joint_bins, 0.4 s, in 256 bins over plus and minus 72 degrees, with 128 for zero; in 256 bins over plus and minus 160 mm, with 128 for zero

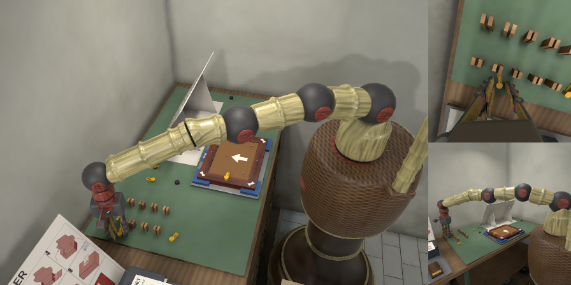R joints -13 75 9 22 0 74 103, 870 189 31, 0 0 -100, -100 1 0, 28. Torso joints 297. Base. Camera 576 845 1035, -3 -72 -69, -100 7 -3

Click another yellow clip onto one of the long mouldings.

128 128 128 128 128 128 128 0 128 128 128 128
